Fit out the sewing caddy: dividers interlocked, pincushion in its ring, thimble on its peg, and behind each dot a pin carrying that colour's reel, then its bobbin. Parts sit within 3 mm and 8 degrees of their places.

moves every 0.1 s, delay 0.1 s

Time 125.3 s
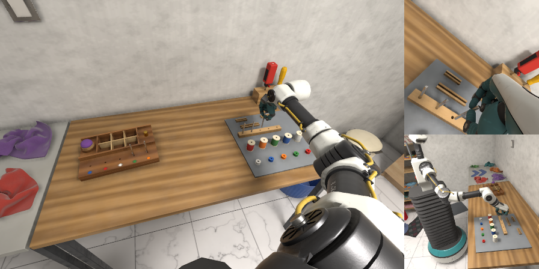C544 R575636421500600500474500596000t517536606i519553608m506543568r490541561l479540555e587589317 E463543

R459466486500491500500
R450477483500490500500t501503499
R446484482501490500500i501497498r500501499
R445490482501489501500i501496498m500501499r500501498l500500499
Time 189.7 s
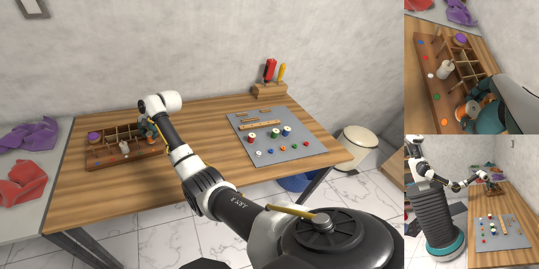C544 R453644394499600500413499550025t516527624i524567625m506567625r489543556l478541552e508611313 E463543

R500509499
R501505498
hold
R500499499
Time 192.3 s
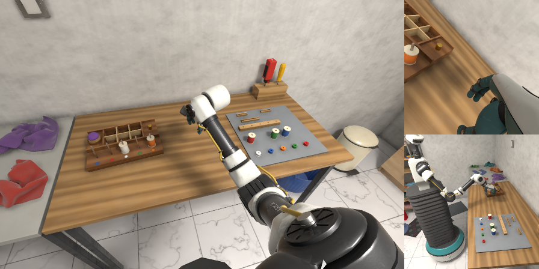C544 R502635401499600501453499588051t515514624i524580625m507580625r491540565l478539560e546618313 E463543

R555504506500518500500
R555504506500518500500
R554504507500518499500
R553503507500517499500
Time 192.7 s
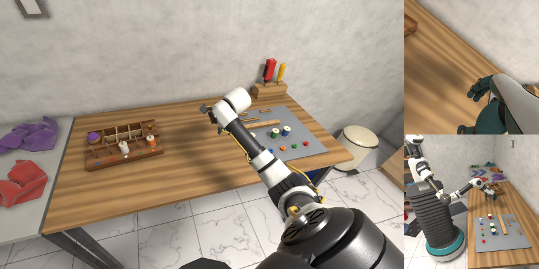C544 R524638404499600501477499597051t515514624i524580625m507580625r491540566l478539560e566613312 E463543

R555503507500518499500
R555504506500518500500
R554504506500518500500
R554504507500518500500
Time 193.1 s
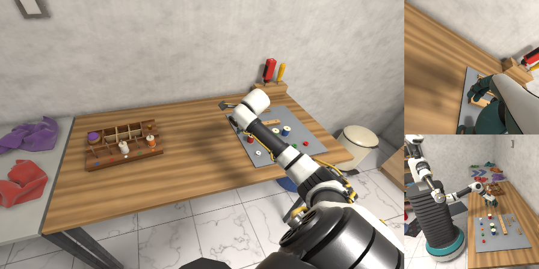C544 R547640408500600501502499600051t515514624i524580625m507580625r491540566l478539560e581605310 E463543

R554504507500518499500
R554504507500518499500
R553504506500517500500
R549504505500516500500
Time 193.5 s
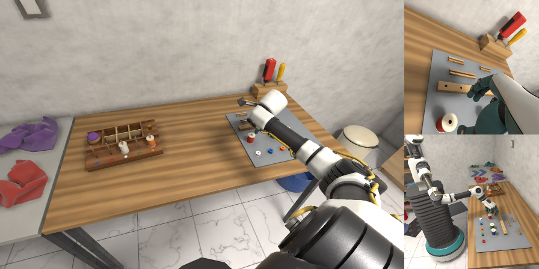C544 R569642411500600500527500596051t515514624i524580625m507580625r491540566l478539560e589596310 E463543

R543504505500514500500
R532503503500511499500
R523502502500508499500
R511501500
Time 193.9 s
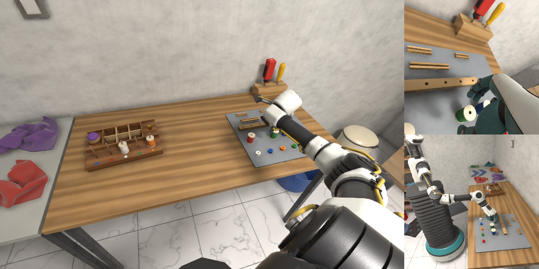C544 R587645414500600500546500589051t515514624i524580625m507580625r491540566l478539560e590593311 E463543

hold
hold
hold
hold
hold
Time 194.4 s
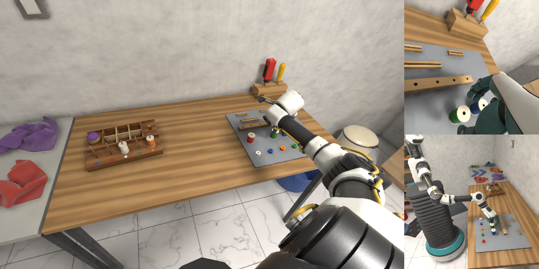C544 R590646414500600500549500587051t515514624i524580625m507580625r491540566l478539560e590594311 E463543

R499497499
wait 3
R500505498t500505500i500495500m500495500
R500513498
R500517497t500505500i500495500m500495500
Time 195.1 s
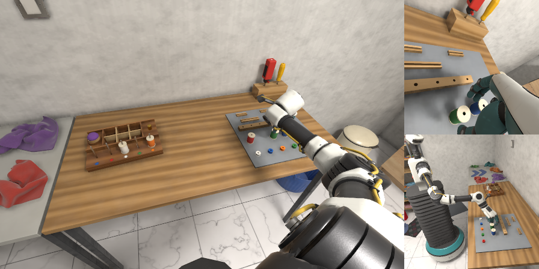C544 R590646414500600500549500587049t515515624i524578625m506579625r491540566l478539560e589594311 E463543

R500515498t500504500i500495500m500495500
R500510498t500504500i500495500m500495500
R499506499t500504500i500495500m500495500
R499502498t500504500i500495500m500495500
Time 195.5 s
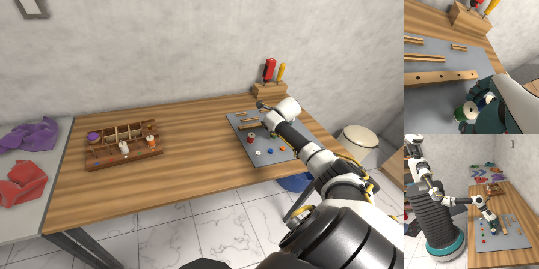C544 R590653414500600500549500587036t515521624i524571625m506572625r491540566l478539560e586598311 E463543

Rt499504500i500495500m500495500
Rt499504500i500495500m500495500
Rt500502500i500494500m500495500
Rt500503499i500499499m500499499
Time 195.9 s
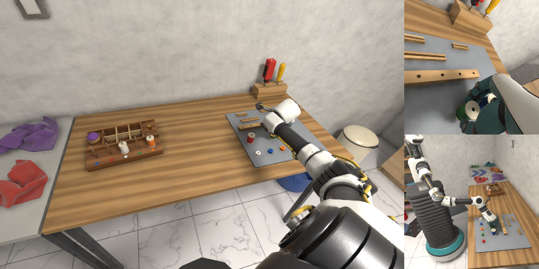C544 R590654414500600500549500587027t515524625i524566626m506566626r491540566l478539560e586599311 E463543

Rt501508498i499498499m500498499r499500499l501500499
Rt501513497i499497499m500497498r500500497l501500497
R499494499t501512497i499495499m500495498r500500497
R499486499i499493499m499494498r500500497l501500497
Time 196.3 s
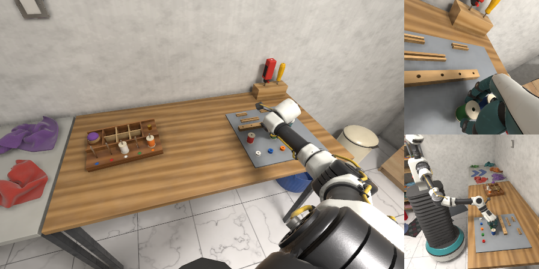C544 R590654414500600500549500587025t515526624i524565626m507566625r490540564l479539559e586599311 E463543

R494477498500499500500i499493498r500500497l501500497
R484471496500496500500t501511498r500500497
R470471494500491500500t501509498i500495498m500495498r500500497l500500498
R456476493500487500500i500496499m500496499r500501497l500500498
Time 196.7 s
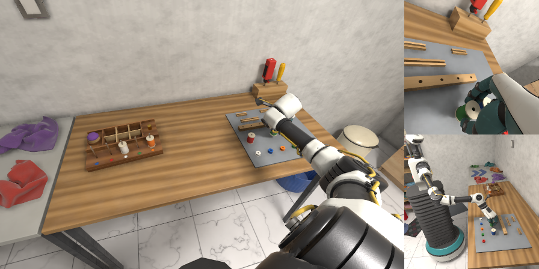C544 R587647413501600500547500588024t515526624i523564625m506565625r491540560l480539555e590595310 E463543

R447482492500484500500t501508498l500501498
R442486491500483501500
R441489491500482501500r499501499l500501499
R442490492500482500500t501509499l500501499
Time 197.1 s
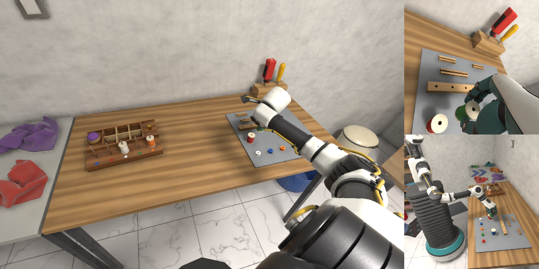C544 R567639411500600500528499596025t515525624i524565625m506565625r491541557l479540553e590594310 E463543

R441492492500482500500t501508499r499501499
R441493492500483500500r500502499l500501499
R441493491500482500500
R442492491500482500500
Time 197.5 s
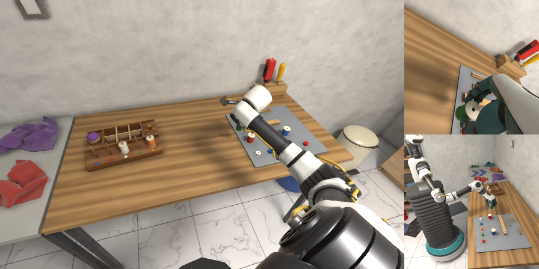C544 R544636407500600501503499600025t515525624i524565625m506565625r490542556l478541552e578606311 E463543

R442492491500482501500
R441493491500483501500
R441493491500483500500
R441493491500482500500
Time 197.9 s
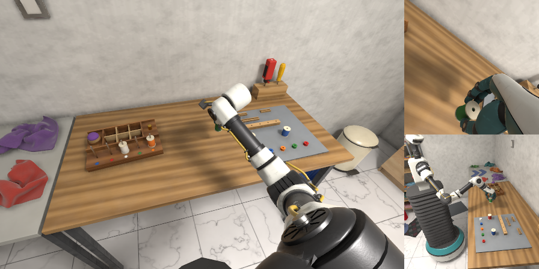C544 R520634404500600501478499598025t515525624i524565625m506565625r490543556l478542551e560615313 E463543

R442492492500482500500
R443493492500483500500
R442492491500483501500
R442492490500482501500
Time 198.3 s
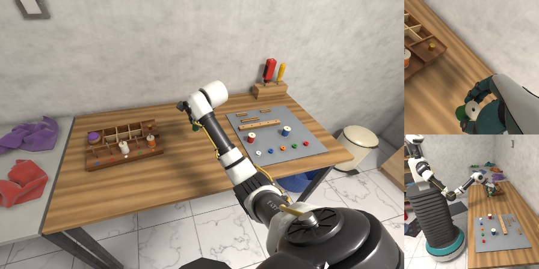C544 R496632401500600500454500589025t515525624i524565625m506565625r490543556l478542551e538618314 E463543

R443492491501483500500
R442493491501483500500
R441493491500483500500
R442493491500482501500
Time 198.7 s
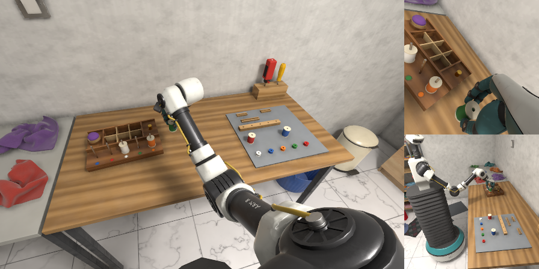C544 R473630398500600501434499575025t515525624i524565625m506565625r490543556l478542551e519615314 E463543

R445495491500483501500
R450497491501485501500
R460499493501488500500t500510498i499495499
R470501495500491500500t500511497m500495498
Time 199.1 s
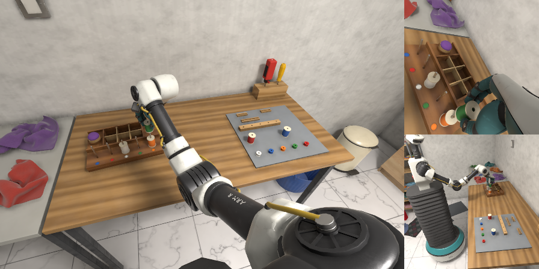C544 R450628395499600500418499557025t515525624i524565625m506565625r490543556l478542551e503607315 E463543

R482502496500495501500t500509498
Rt501508498m500496498
hold
Ri499496499
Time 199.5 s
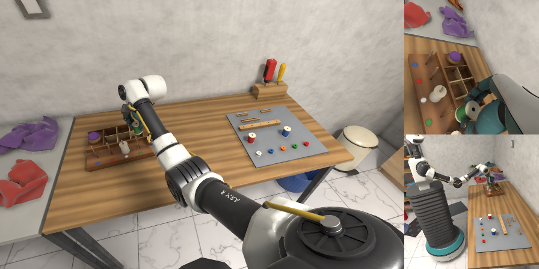C544 R442630393499600500413499550025t515525624i524564626m506565625r490543556l478542551e498603315 E463543

hold
hold
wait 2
R501498499
R501498499500499499500
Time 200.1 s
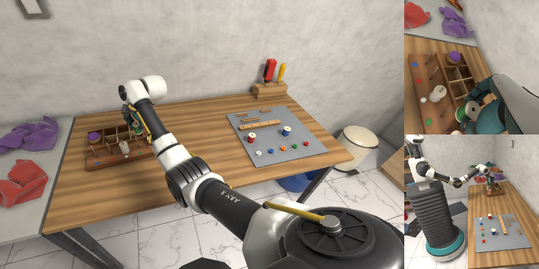C544 R442629393499600500413499550025t515525624i523564626m506565625r490543556l478542551e498603315 E463543

hold
hold
hold
R496499493
R493501488
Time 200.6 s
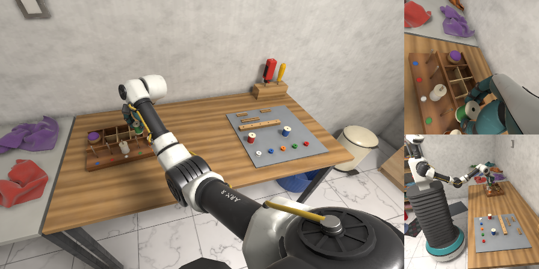C544 R442629393499600500413499549025t515525624i523564626m506565625r490543556l478542551e498602315 E463543

R492502486
R493502487
R496502492
R499502497
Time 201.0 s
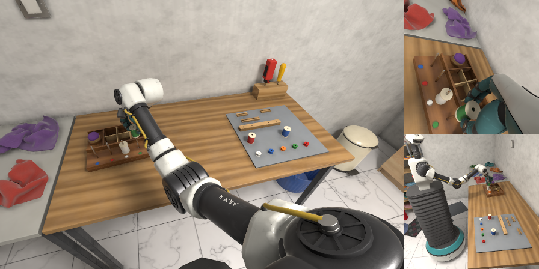C544 R439631389499600500413499549025t515525624i523564626m506565625r490543556l478542551e497605312 E463543

R499501501
R499502501
R500501499
R500501498
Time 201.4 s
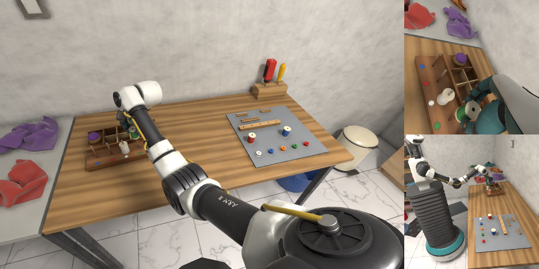C544 R439632389499600500413499549025t515525624i523564626m506565625r490543556l478542551e497605311 E463543

hold
hold
hold
R500503499
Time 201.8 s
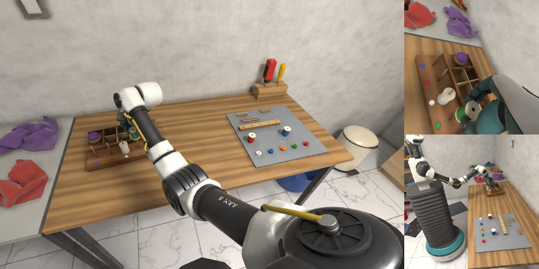C544 R439633389499600500413499549025t515525624i523564626m506565625r490543556l478542551e497605311 E463543

R500509499
R501515499499500501500
R501518499
R501521499499501501500
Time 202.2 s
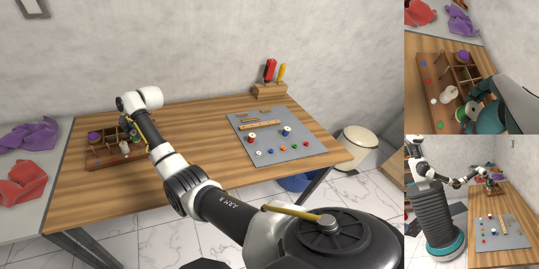C544 R439638389499600499413499549025t515525624i523564626m506565625r490543556l478542551e498606311 E463543

R501521499
R500518499
R500514499
R500510498
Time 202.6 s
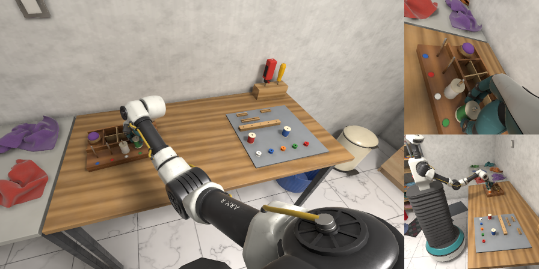C544 R439647389498600498413499550025t515525624i523564626m506565625r490543556l478542551e499608310 E463543

R500505498
R500501498
hold
hold
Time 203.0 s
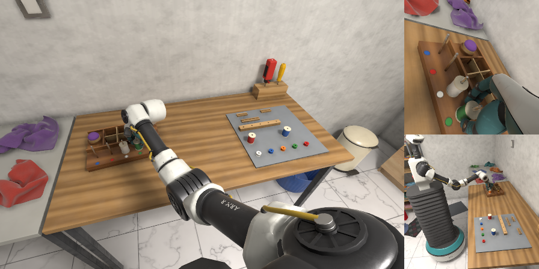C544 R439649389498600499413499550025t515525624i523564626m506565625r490543556l478542551e499608310 E463543

Rt500506499m500498500
R500497499t500502500i500499500m500499500
Rt500499500i500501500m500501500
R500495499t500497500i500503500m500503500
R500486499t500495500i500505500m500505500
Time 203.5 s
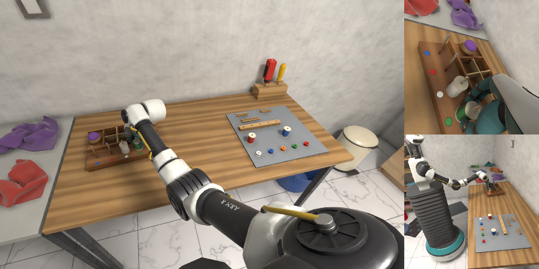C544 R439649389498600499413499550027t514524624i524566626m506567625r490543556l478542551e499608310 E463543

R500475499t500488500i500515500m500513500r500498503l500499501
R503462499t501492500i500512500r500497504l501498505
R509455500500502500500r500500505l500499504
R526460503500507500500r500499503l500499503
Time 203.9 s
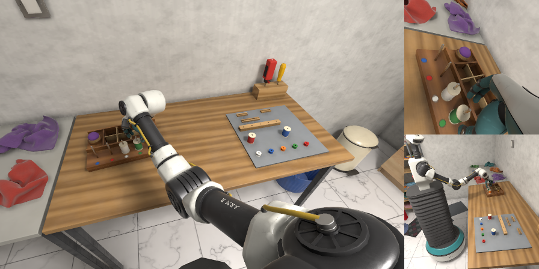C544 R440638389498600499413499550050t515514624i524579626m506579625r490541559l479540554e499607311 E463543

R543473506499512500500r500500502l500500502
R554486507499514499500r500500502
R557494508500515499500r500500502l501500502
R556500508500515499500r500500502
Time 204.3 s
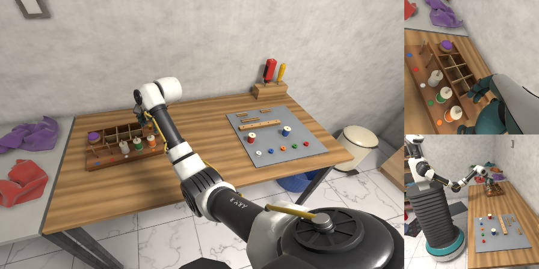C544 R458628392498600499423499564051t515514624i524580626m506580625r490541563l478540557e507611313 E463543

R556503508500516500500r500500502l500500502
R556503508500516500500r500500502
R557505509500515499500l500500501
R557505509500515499500r500499501
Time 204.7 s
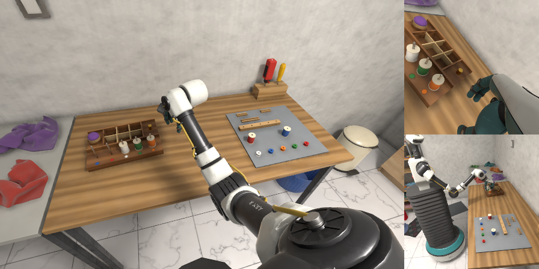C544 R481630396498600500439499579051t515514624i524580626m506580625r490541565l478540559e525617313 E463543

R557505508500515500500
R557505508500516500500
R556505508500516499500
R556505508500515499500
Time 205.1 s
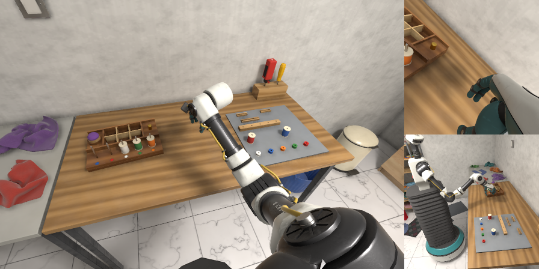C544 R504633400498600500458499591051t515514624i524580626m506580625r490540566l478539559e546618314 E463543

R556504508500515499500
R557504508500515500500
R557505508500516500500
R557505509500516500500
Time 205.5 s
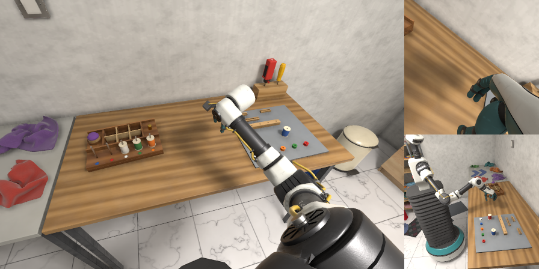C544 R527636404499600500478500598051t515514624i524580626m506580625r490540566l478539559e567612312 E463543

R556505509500515499500
R556504508500515499500
R557505508500516499500
R556505508501516500500
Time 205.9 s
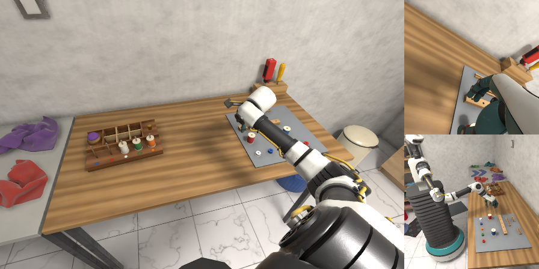C544 R551638409499600500500500600051t515514624i524580626m506580625r490540566l478539559e584601311 E463543

R556505508501515500500
R557504509500515499500
R556504509500515499500
R556505508500516500500
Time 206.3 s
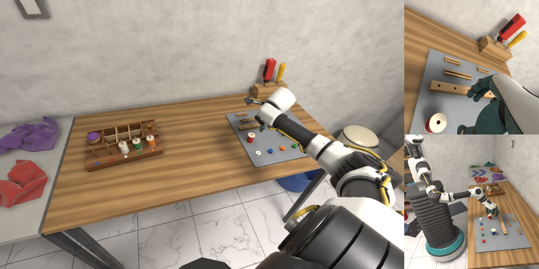C544 R574641413499600500522500598051t515514624i524580626m506580625r490540566l478539559e593591310 E463543

R555506507500516499500
R551505507500514499500
R544505506500512499500
R534504504500509499500
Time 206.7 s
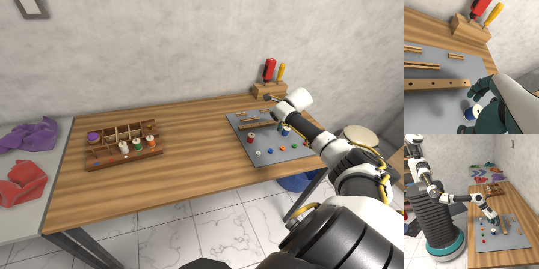C544 R596644417499600500542500591051t515514624i524580626m506580625r490540566l478539559e592590312 E463543

R523504502500507499500
R510501500
R502499499
hold
